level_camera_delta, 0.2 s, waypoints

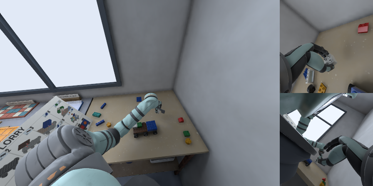R 183 466 -29, -44 50 74, -25 -87 43, 35, tips 13 16 104, 18 63 106, 4 64 105. L 104 545 465, 0 100 1, -51 1 -86, 27, tips 13 -19 104, 20 -58 105, 6 -59 105. Base. Head 40 35. Camera 623, -3 63 78, 100 5 0

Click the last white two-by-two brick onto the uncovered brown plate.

R500500500500500500499t500500500i500500500 L461493462499530501486t501484496i499509497m500507497 B500500500
